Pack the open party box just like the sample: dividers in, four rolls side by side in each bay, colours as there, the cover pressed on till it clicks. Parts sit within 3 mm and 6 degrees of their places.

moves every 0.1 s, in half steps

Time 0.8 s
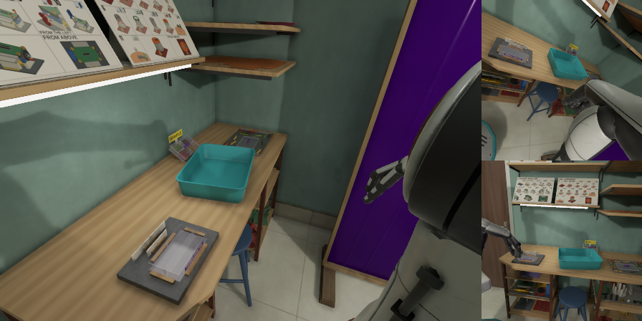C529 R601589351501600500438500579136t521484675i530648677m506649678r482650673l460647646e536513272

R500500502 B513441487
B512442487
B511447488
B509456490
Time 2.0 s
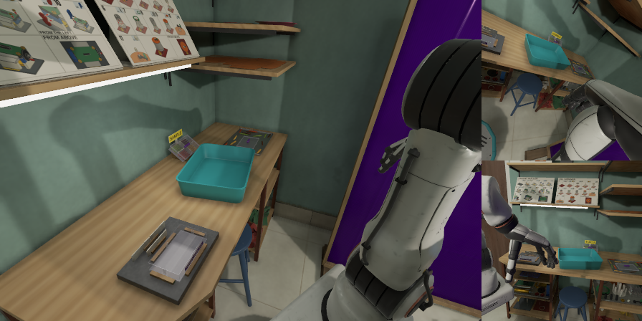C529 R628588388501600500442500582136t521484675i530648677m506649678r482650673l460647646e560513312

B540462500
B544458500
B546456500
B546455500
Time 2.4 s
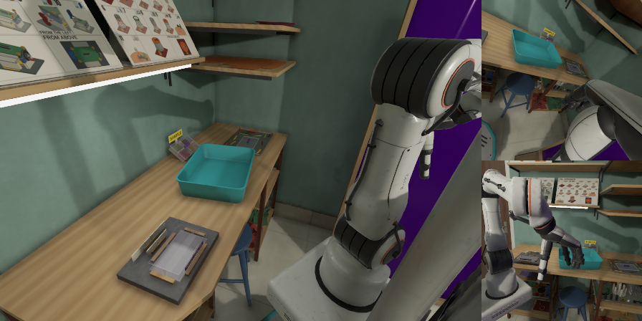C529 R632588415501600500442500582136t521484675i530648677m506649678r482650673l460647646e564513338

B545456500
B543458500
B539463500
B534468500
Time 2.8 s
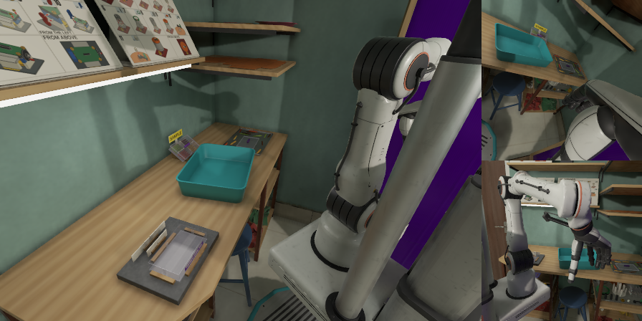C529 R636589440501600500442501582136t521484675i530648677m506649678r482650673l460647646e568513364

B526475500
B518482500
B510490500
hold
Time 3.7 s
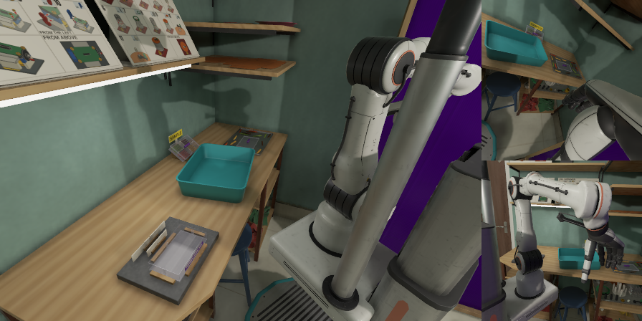C529 R637588449501600500442500582136t521484675i530648677m506649678r482650673l460647646e570513376

Ri501500500r500491501l500499501
Ri502500500m502500500r500454496l502475509
Ri503500500m503500500r502415462l507431500
Rr503427433l510414462
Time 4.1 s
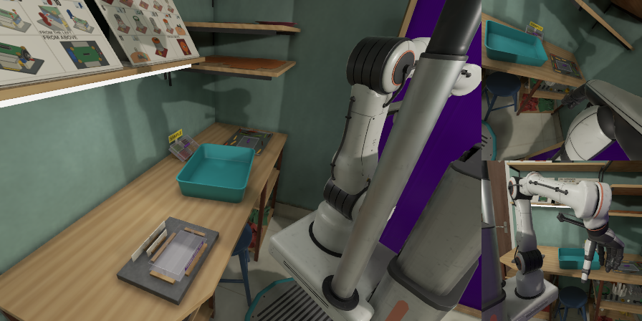C529 R637588449501600500442501582136t521485675i533648677m508649678r484574649l465591652e570513376

Rr502464433l506444435
Rl502483445
Rr501499488l501500479
Rr501500497l501500497
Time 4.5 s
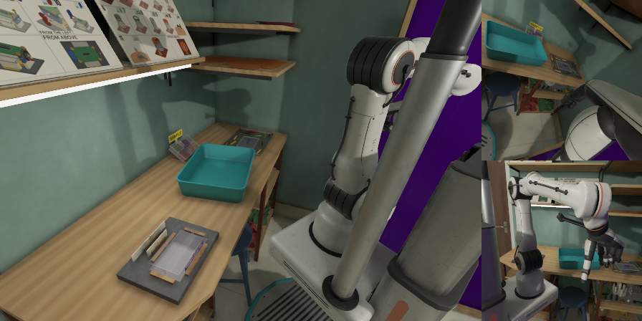C529 R637588449501600500442500582136t521484675i533648677m509649678r486557596l470555589e570513376

R493500505t500505501i501492501m500495500r500500497l501501496
R484500511t500510501i501487501m500489500r500500498
R469500522500498500500t500512501i500487500m500488500
R453498531t500513500i500489500m500488500l500500499
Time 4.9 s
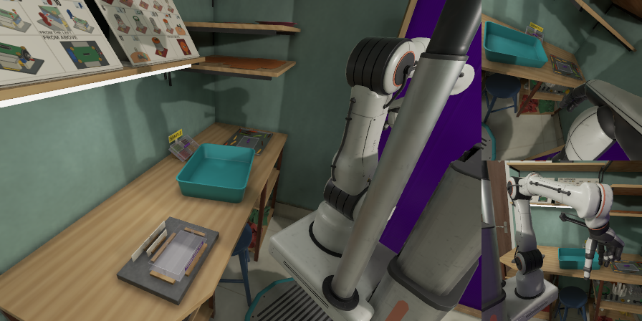C529 R632589453501600500442501581117t522496677i534633678m508637678r486557594l470556585e569513375

R437498542500496500500t500512500i500488500m500488500
R420498554502496500500t500512500i500488500m500488500
R404500563504496501500t500513500i500488500m500488500
R394498563504494501500t500512500i500488500m501488500
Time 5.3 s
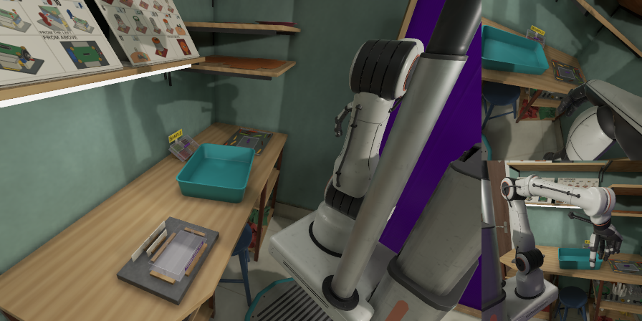C529 R614589465501600499439502579085t522513677i534617678m508621678r486557594l470556585e568514368

R386498563504492503500t500511500i500488500m501488500
R381498564505492503500t500510500i500488500m500488500
R380500560505494503500t500510500i500488500m500488500
R379498554505494503500t500509500i500488500m500488500
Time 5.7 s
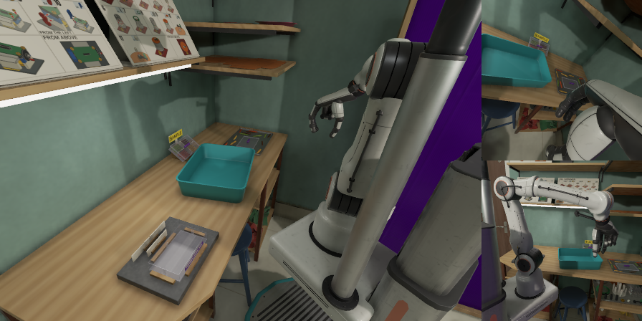C529 R588589479501600499435502576056t522526677i534601678m509605678r486557594l470556585e573514363

R377498547505492505500t500509500i500488500m500488500
R375498543507490505500t500510500i500487500m500488500
R373500536507490505500t500510500i500487500m500488500
R372500528505490505500t500510500i500494500m500488500
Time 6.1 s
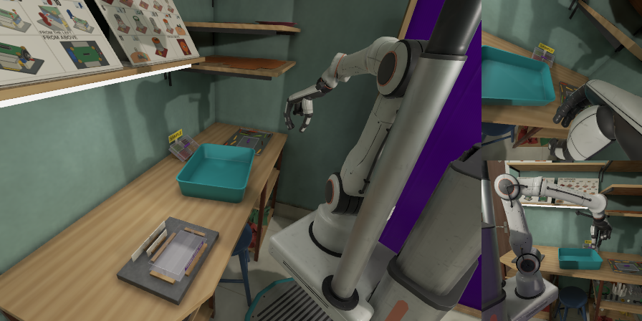C529 R561589488500600500430500571028t522538677i534585678m509589678r486557594l470556585e581513365

R372498519505490505500t500511500i500495500m500494500
R370498509505488505500t500511500m500495500
R368498496505488507500t500504499i499496499m500497499r500500499
R369498484505488507500t500501500i500499500m500498500r500500499
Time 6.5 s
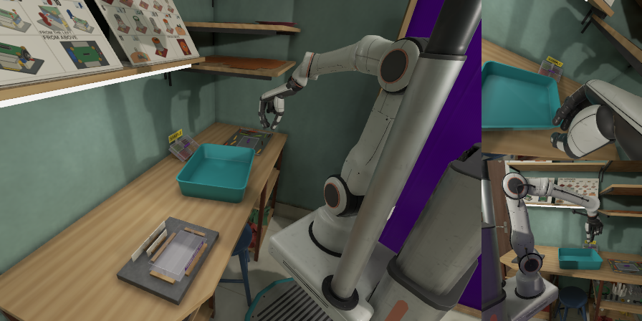C529 R532589489499600502424498565012t522548676i533581678m509582678r486557594l470556585e585512371

R373498471505488507500t500501500i500499500m500499500
R378498457503486507500t500509498i500497499m500496499r500501498l501500498
R383500444503486507500t500503500i500501500m500500499r500500501l501500500
R387500431503488507500m500501500r500500501
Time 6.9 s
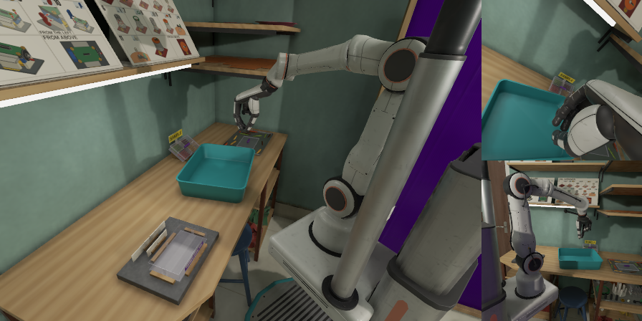C529 R505589480497600503418496557007t522553676i533581678m509581677r486557593l470556584e587512374

R396498418503488507500
R402496409503488507500
R411498405501488504500
R418500398499488504500
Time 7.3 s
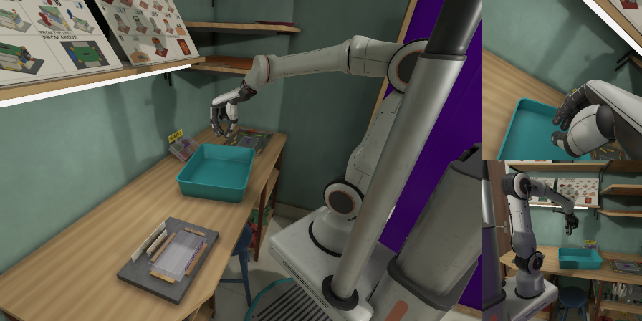C529 R484588460495600505413494549009t522551677i534582678m509582678r486557594l470556584e591512374

R426500392499488504500
R433498387499490506500
R439498384499492506500
R444500381499492504500
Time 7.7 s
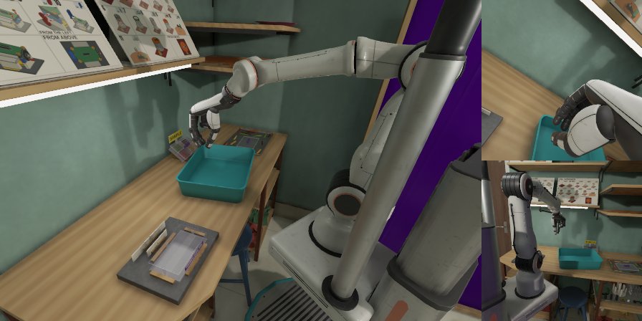C529 R468588435493600505410492543010t522551677i534582678m509582678r486557594l470556584e596513376

R448500380500490502500
R451498376497490504500
R455498375497492504500
R461500376498494502500
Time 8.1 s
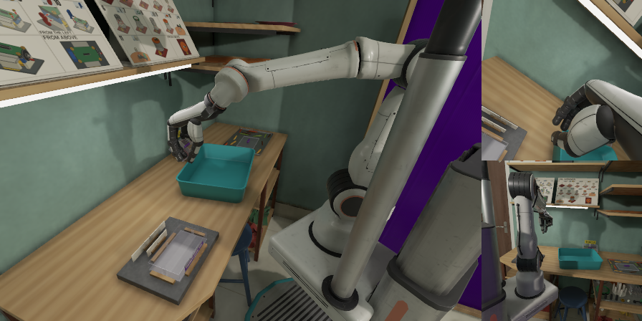C529 R457588408492600505408490538010t522551677i534582678m509582678r486557594l470556584e597513380

R466502383498494502500
R472502397498494502500
R479506412498494502500
R483512431
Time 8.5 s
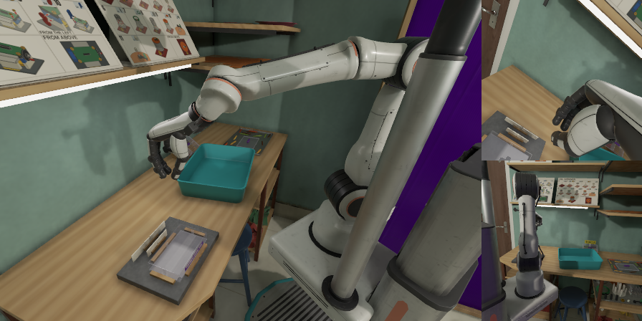C529 R451589386491599505407490534010t522551677i534582678m509582678r486557594l470556584e592512384

R491514453
R498508481
hold
R502498502
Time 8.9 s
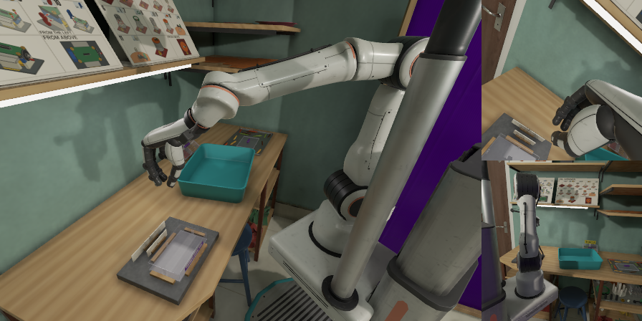C529 R450591382491599504407490534010t522551677i534582678m509582678r486557594l470556584e590512384

R502498500
R502500500
R502510500e502512500
R502522502e502526500
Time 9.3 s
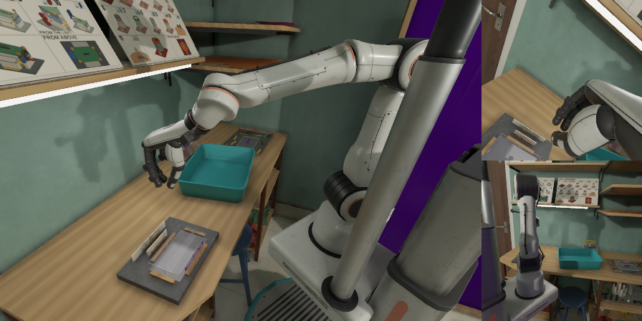C529 R450593382491599504407490534010t522551677i534582678m509582678r486557594l470556584e590513384

R502536502e502538500
R502544500e500542500
R502554500e498544500
R502550500e500542500
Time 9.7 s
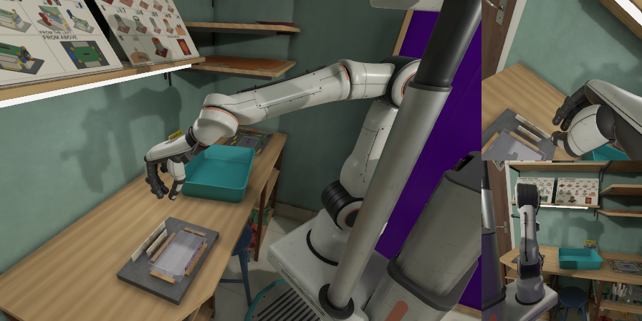C529 R450604382491599504407490534010t522551677i534582678m509582678r486557594l470556584e589522384

R502542502e502542500
R504538503e502542500
R502538500e502540500
R502538500e500540500
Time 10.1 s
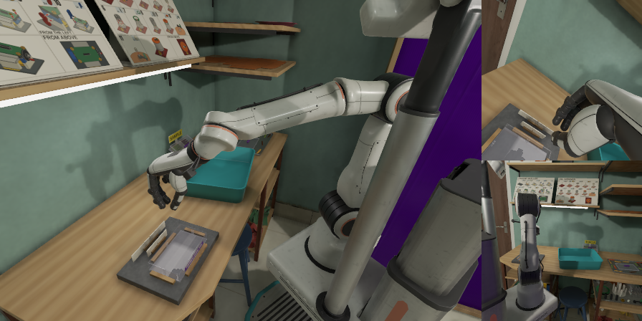C529 R450613382490599504407490534010t522551677i534582678m509582678r486557594l470556584e590531384

R502540500e500542500
R502540502e502542500
R502538502e502542500
R502538500e502542500
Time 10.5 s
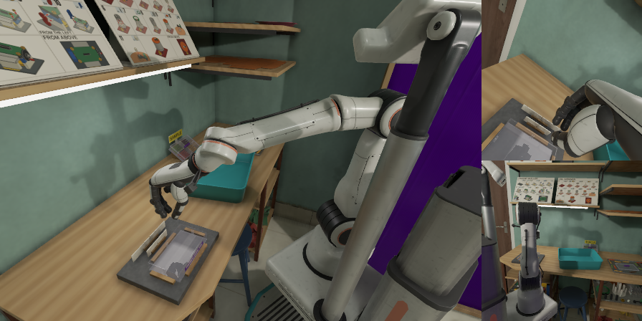C529 R450622382491599504407490534010t522551677i534582678m509582678r486557594l470556584e590540384

R502538500e500542500
R502534500e502542500
R502524500e504536501
R502510500e502520500
